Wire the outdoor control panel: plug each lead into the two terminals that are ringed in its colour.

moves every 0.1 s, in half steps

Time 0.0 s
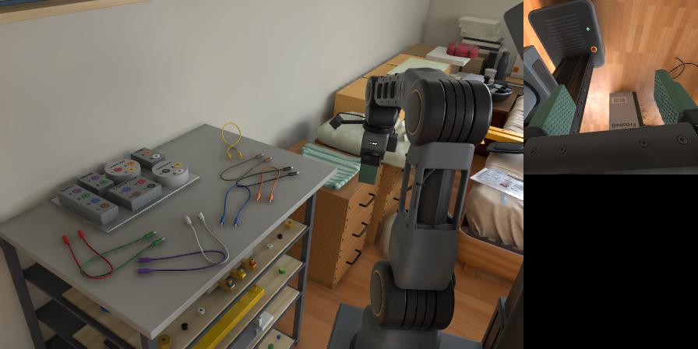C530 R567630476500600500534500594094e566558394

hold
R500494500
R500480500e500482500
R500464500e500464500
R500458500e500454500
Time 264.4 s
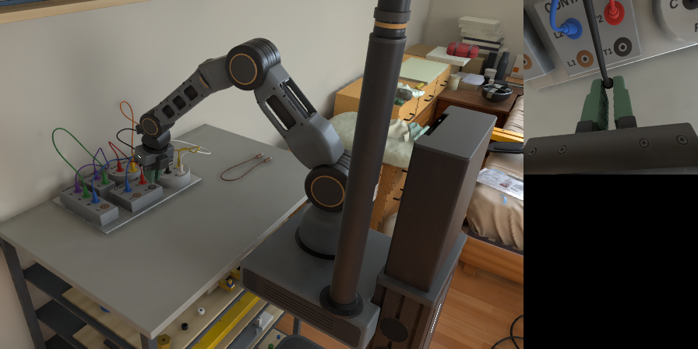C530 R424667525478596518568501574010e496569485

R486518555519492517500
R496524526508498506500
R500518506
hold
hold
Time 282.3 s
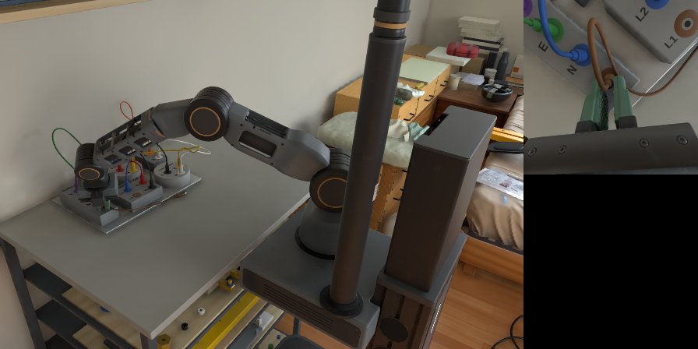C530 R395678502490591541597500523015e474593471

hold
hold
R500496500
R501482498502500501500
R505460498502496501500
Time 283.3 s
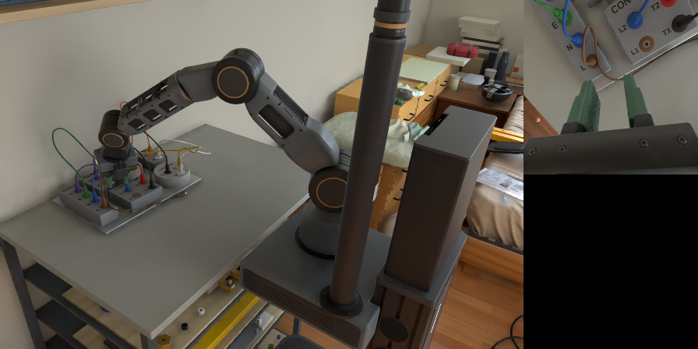C530 R407657504478592532581500559031e489572472

R582470527503424493500
R580484531508428492500
R576492536510430491500
R571504542514432488500
R565512546515434485500
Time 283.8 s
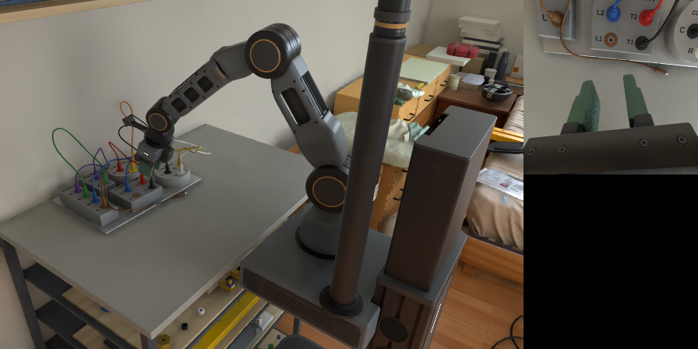C530 R427655513468592521529489595031e506559475

R561522551513436479500
R556530558509436478500
R549540559504436476500
R546546562499436476500
R544554566492436477500
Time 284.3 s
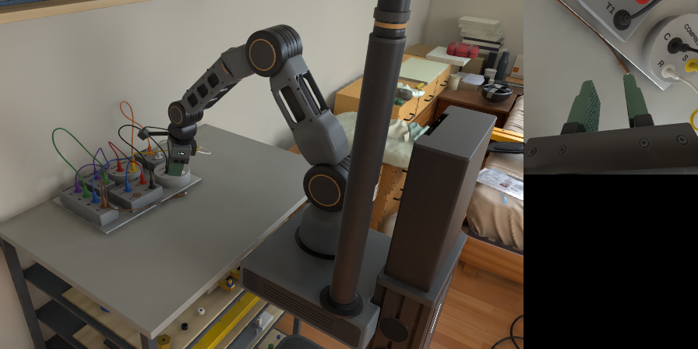C530 R441664529478597508470485594031e507562485

R543562570486436481500
R535568567483444489500
R527570555483456493500
R511556531491476496500
R499536508
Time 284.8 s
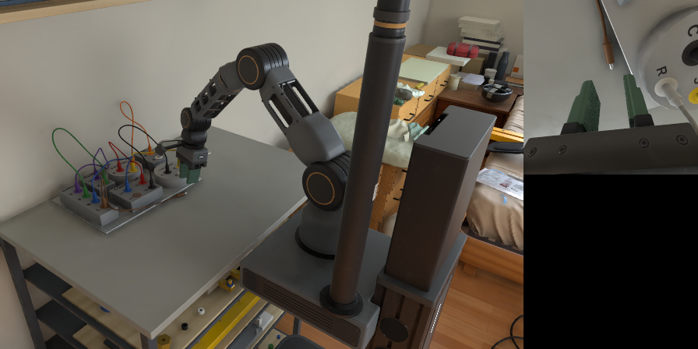C530 R448681542487599489437500577031e501576502

R494514498
R496504498500500500500
hold
R500500500
R499504497500500500487
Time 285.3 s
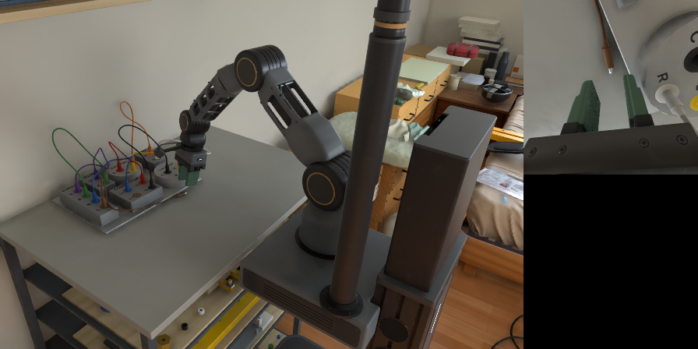C530 R447682542487599489437500577031e500577503

R490518494500502500500
R483532489
R479538487500502500500
R481534488500502500500
R484528491
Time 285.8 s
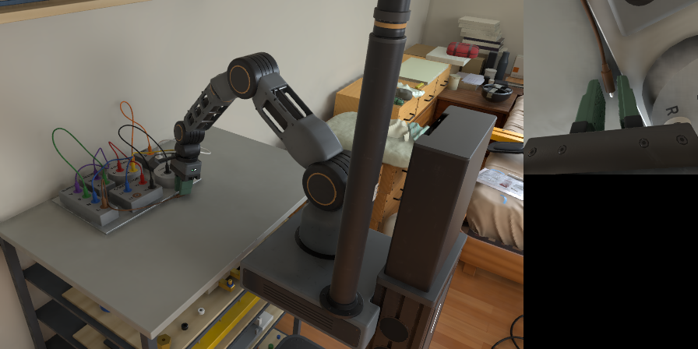C530 R443690539487599489438500578018e496582503

R488522493500502500500
hold
hold
R495514496497500501482
hold
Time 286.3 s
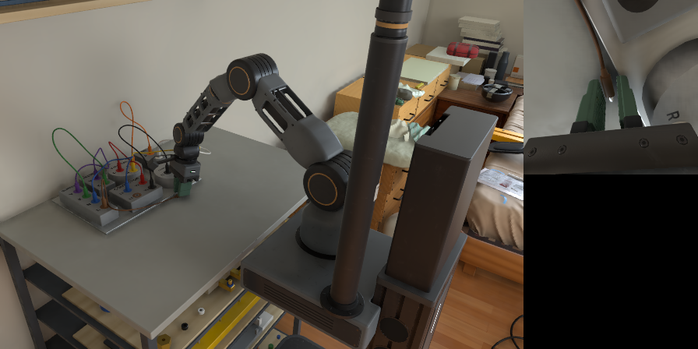C530 R442690539486599491439499579018e495582503

hold
R496514494498498499500
hold
R497510501
hold
hold
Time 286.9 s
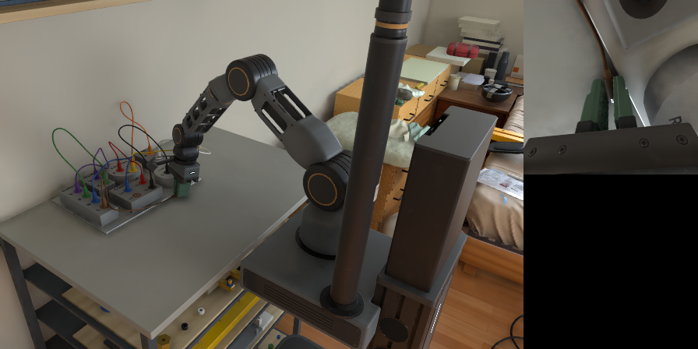C530 R442691538486599490438499579011e495583503

R497498501
R497482501502500501500
R497458501511502509500
R499436502525504519500
R503424499536504528500
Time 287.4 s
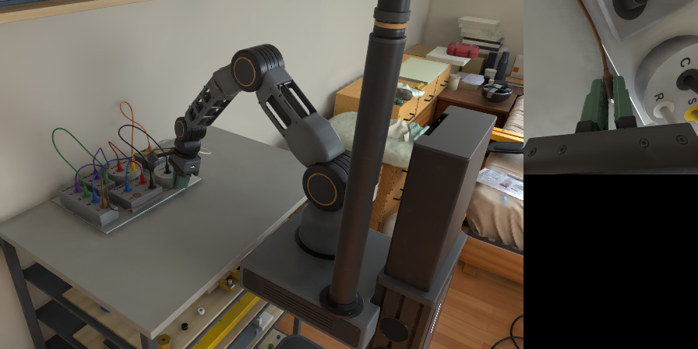C530 R441681538477597502441484579011e499576499

R508432490538504529500
R524486473510502506500
R534546460479498483500
R531574463462496471500
R522566472463496474500
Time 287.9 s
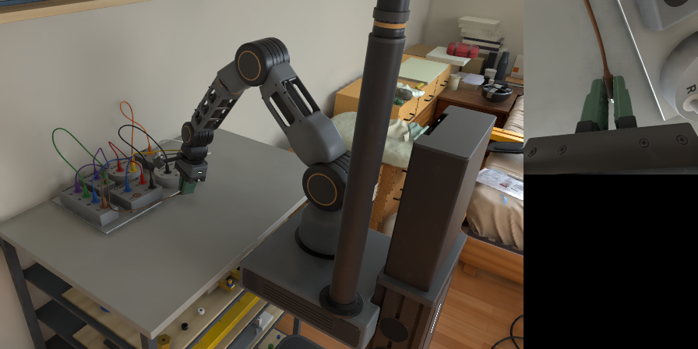C530 R448685531481598496440491579011e501571496

R513550484478496485500
R507536494492498494500
R503518499
hold
hold
R500500500
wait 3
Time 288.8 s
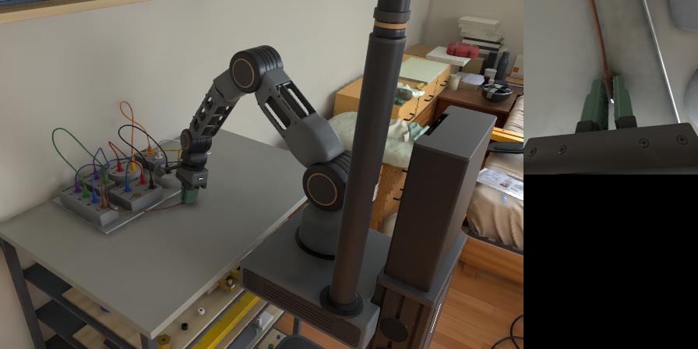C530 R449691530486598490439500579011e498577500

R500500500500500500512
hold
hold
hold
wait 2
R500502500501500498500
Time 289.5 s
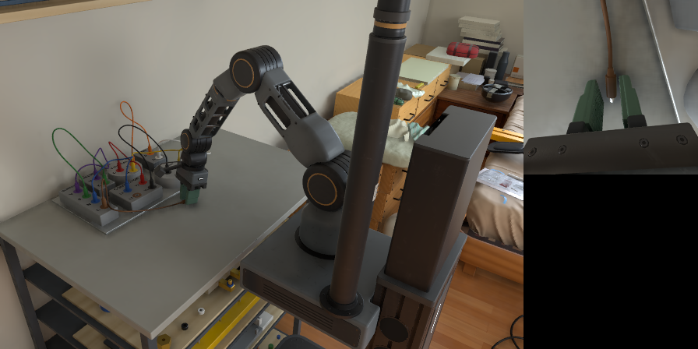C530 R449691529486598490439500579023e498577500

R500504500504500495500
R500504500509500489500
R502504501515500478500
R502502501524500469500
R502496501530500458500
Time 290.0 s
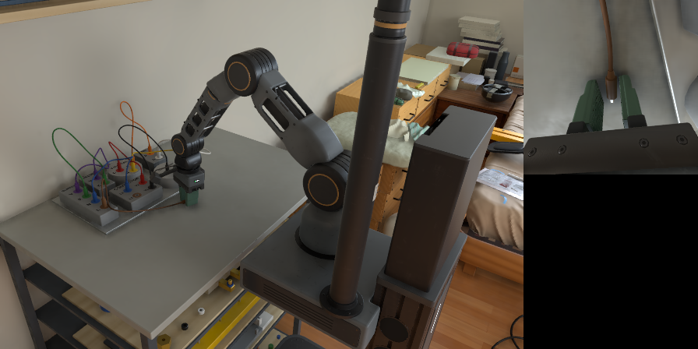C530 R449692530501600501438500579023e494578497

R502492501537500453500
R499490502540502450500
R497490501541502448500
R498490499542500446500
R498492499541500448500
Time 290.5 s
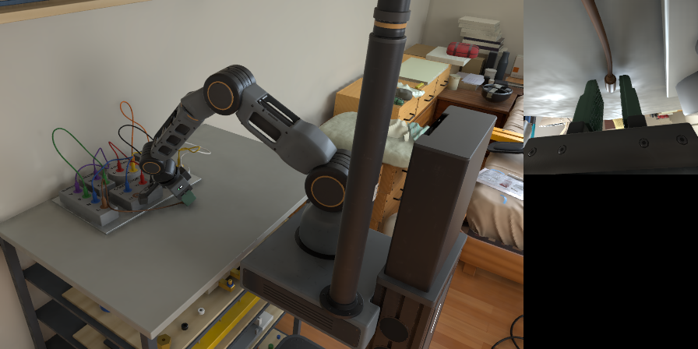C530 R449689530544583534439500579023e482587488

R498496499536500454500
R499500497529500462500
R501500498520500473500
R500502500511500485500
R500502500505500493500
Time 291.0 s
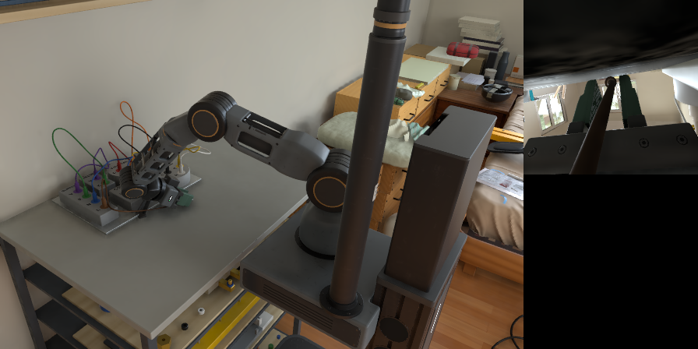C530 R449689529565557551439499579023e474601484

hold
hold
R502504501499500502477
hold
hold
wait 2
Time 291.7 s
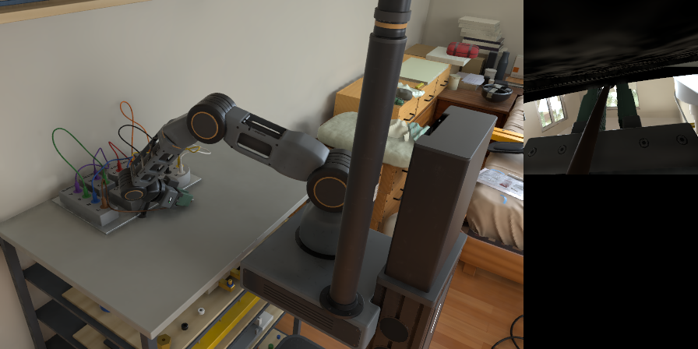C530 R449688529565555552439499579012e474602484

hold
hold
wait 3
R499490502
R499474502498502504500
R500452500496508516500
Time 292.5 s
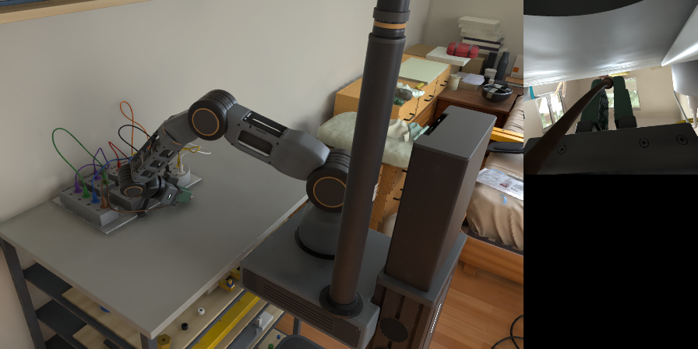C530 R449685529565557551439498580011e474599484

R497440497492516529500
R490436494490526546500
R482442492488530556500
R473448491488532560500
R468456489488532560500
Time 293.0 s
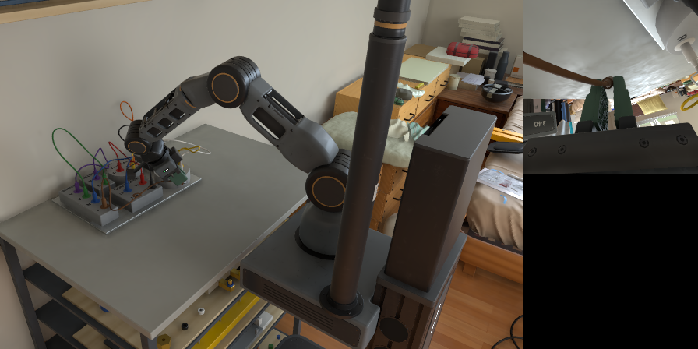C530 R444670527542586530465484592011e486580485

R457466489488532560500
R449474488488532560500
R443484487488532560500
R439492486487532562500
R433502485487532562500
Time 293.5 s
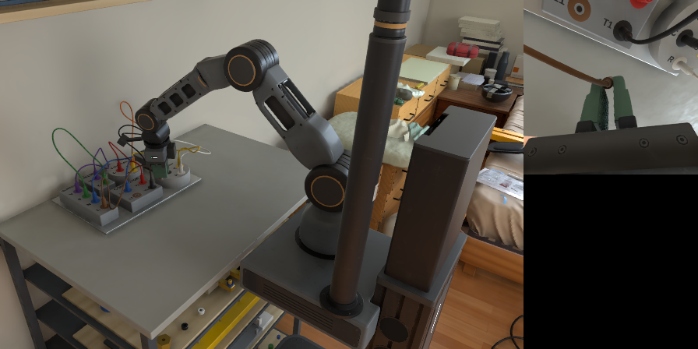C530 R430665524496599514503486599011e495570485

R428508485488532560500
R428516485489528554500
R436524488491524544500
R458530491496514526500
R480530496
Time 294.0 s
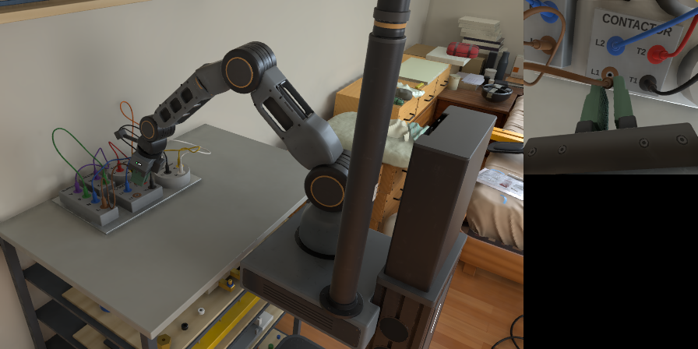C530 R415670521462592511526499597011e494571485

R494520498
hold
R501502498
hold
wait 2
R501514498
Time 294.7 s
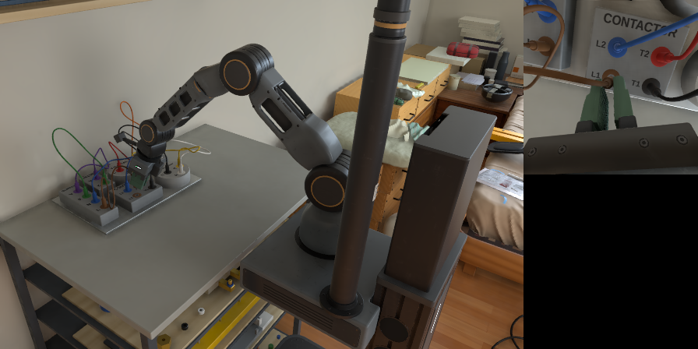C530 R414672520462592511525499597011e493573486

R501524498
R498524499
R497514501499500502500
R500512500
R503510499
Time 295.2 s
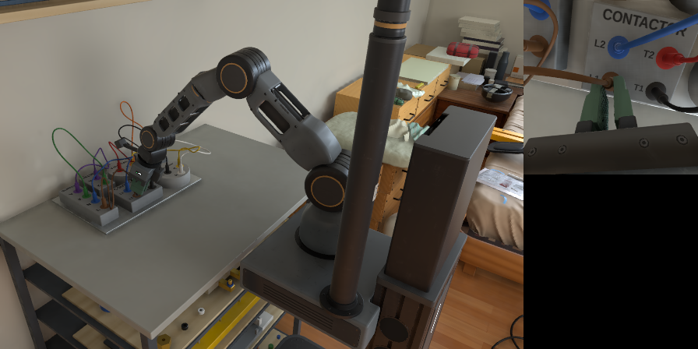C530 R414677520462592510525500597011e491575487

R507508499
R512506498
R512506496
hold
hold
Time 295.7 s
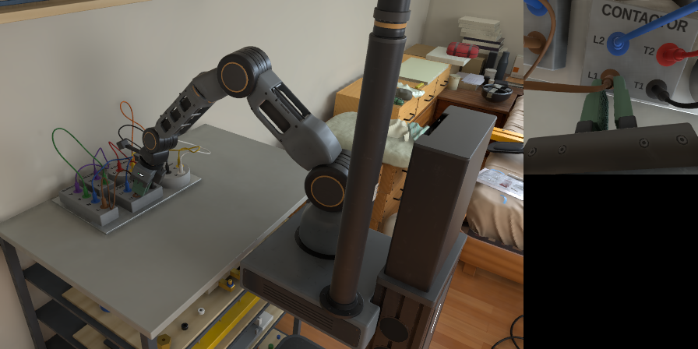C530 R415677520461591511525500597011e491574487

hold
R505508498
R507514499
R507518499
R508522497
R508524497
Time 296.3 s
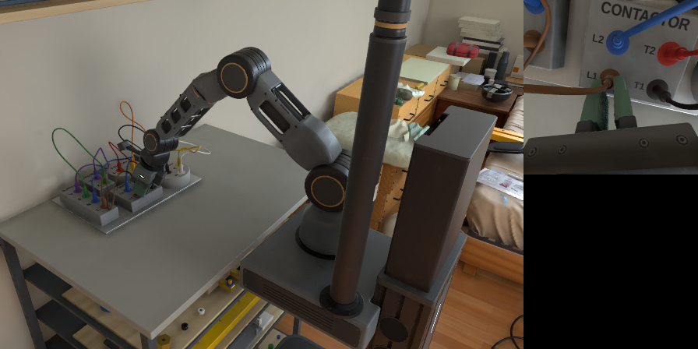C530 R415678520460591511526499597011e491575487

R508522497
R508524497
R508528497
R506530496
hold
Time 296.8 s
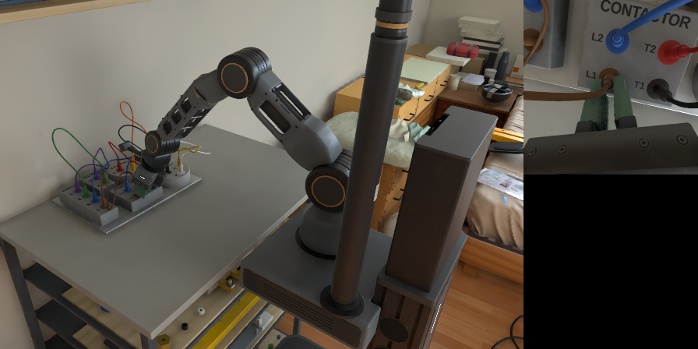C530 R416679520459590512526499597011e491575487

R506532496
hold
hold
hold
R503514499498500495500
R500500500498500499500
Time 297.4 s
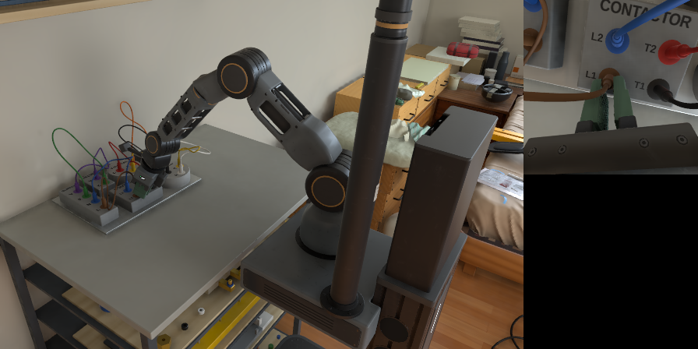C530 R416679520459590512526499597011e491575487

R500496500500500500500
R500494500
hold
hold
R500500500
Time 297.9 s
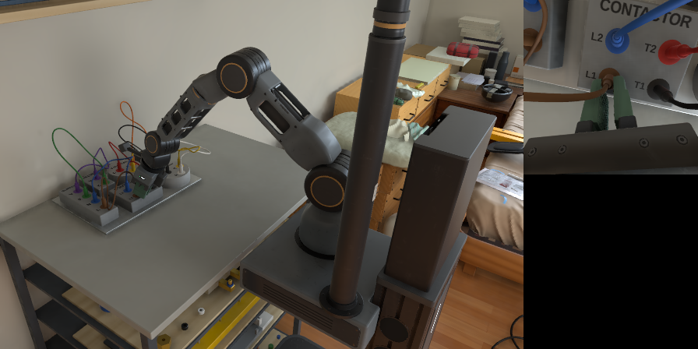C530 R416679520459591512526499597011e491575487

hold
R500500500500500500500
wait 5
R500500500500500500510
R500500500500500500509
hold
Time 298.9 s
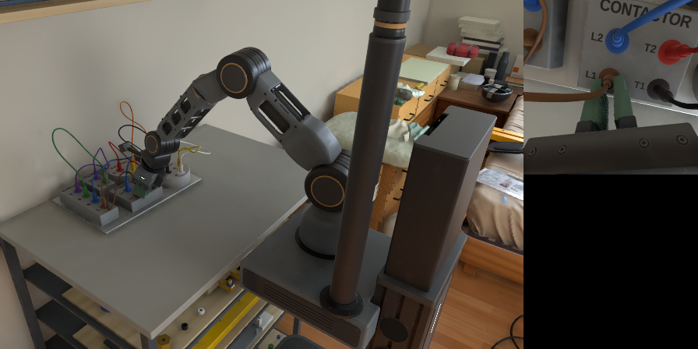C530 R416679520459591512526499597011e491575487

hold
hold
hold
R500498500
R503484499
R507466499499500502500
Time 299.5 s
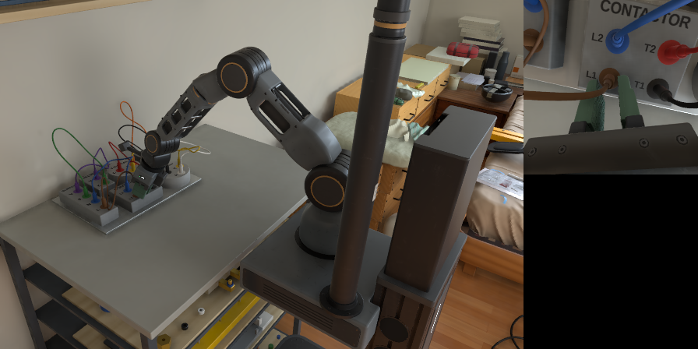C530 R416678520459591512526499597020e492574487

R514444497
R520424493500500500530
R527410487499502497500
R536402480497506497500
R550410469492512488500
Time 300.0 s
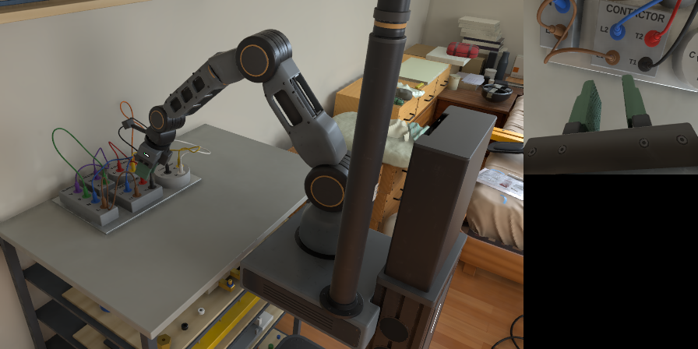C530 R422658517460591511528500596033e504562481

R559424457491518481500
R563446448492516477500
R560466449495510481500
R544484462496504488500
R525494476
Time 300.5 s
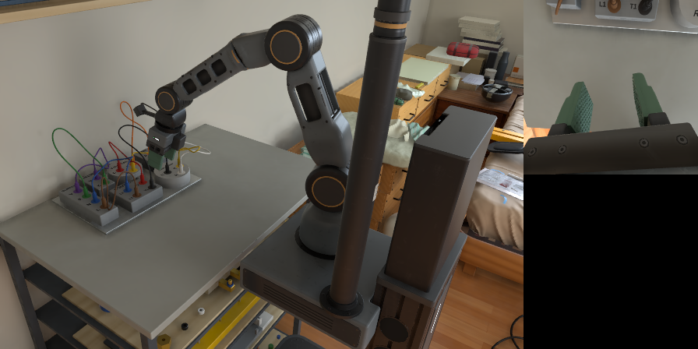C530 R437644506474596510538500593050e517554472

R511500489
hold
hold
R500500500
hold
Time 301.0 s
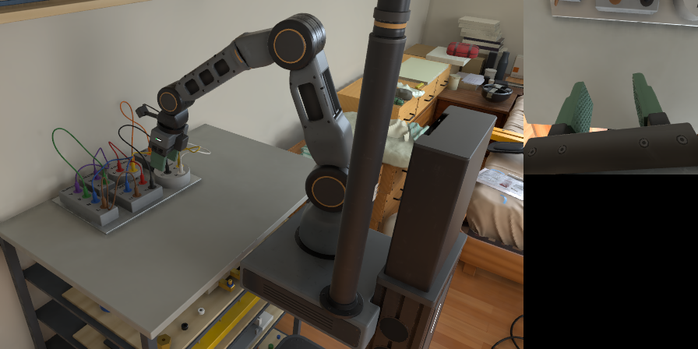C530 R438644504475596509538501593050e518553471

hold
hold
hold
hold
hold
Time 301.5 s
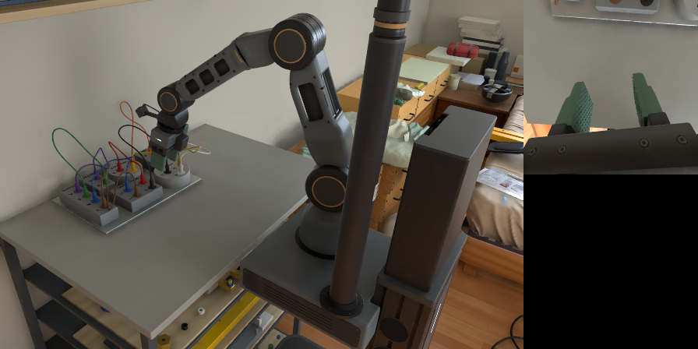C530 R438644504475596509538501593050e518553471

done
